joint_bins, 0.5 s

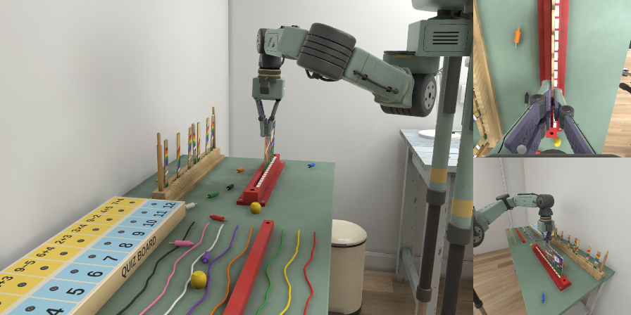R joints -60 106 75 127 -110 -91 20, 592 -42 914, 3 0 -100, -100 -1 -3, 2. Torso joints 611. Base. Camera 395 1236 1145, 21 -95 -23, -98 -22 0

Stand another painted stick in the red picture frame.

128 128 128 128 128 128 128 53 128 128 128 128
